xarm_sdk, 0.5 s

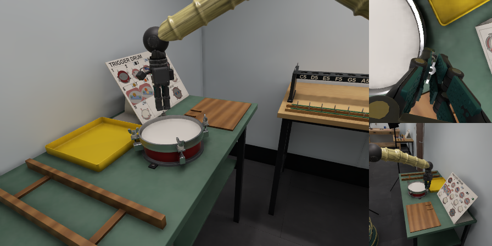R 925 -191 111, 0 0 -100, 66 -75 0, 10. Base. Camera 490 482 417, 41 -80 -44, -90 -43 -6
arm.set_servo_cartesian([925.0, -190.6, 110.6, -179.9, -0.1, 41.5])
arm.set_gripper_position(74)
base.move(0.0, 0.0, 0.0)

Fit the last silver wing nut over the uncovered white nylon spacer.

arm.set_servo_cartesian([925.3, -190.8, 94.0, -179.9, -0.2, 40.0])
arm.set_gripper_position(1)
base.move(0.0, 0.1, 0.0)
